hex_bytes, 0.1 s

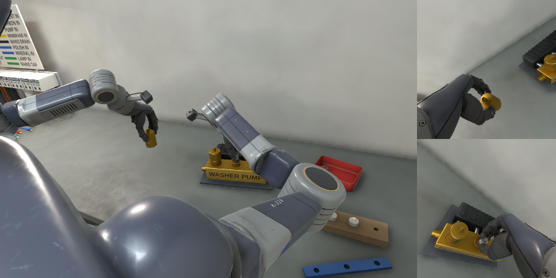R 34 490 715, 0 100 0, 47 0 88, 11, tips 15 32 125, 24 57 126, 6 59 126, -10 40 67, -21 39 60. L -243 417 766, 1 100 0, -31 0 -95, 31, tips 16 -24 124, 24 -70 125, 6 -70 125, -11 -43 56, -22 -42 51. Base. Camera 594, -6 51 86, 99 11 0

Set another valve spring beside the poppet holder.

800800800800800800FFF7FF8357F67F67D87FF8008267F68017FF7EF800800800800800800800800800D6B800800800800800800800800800800800800800800800800800800
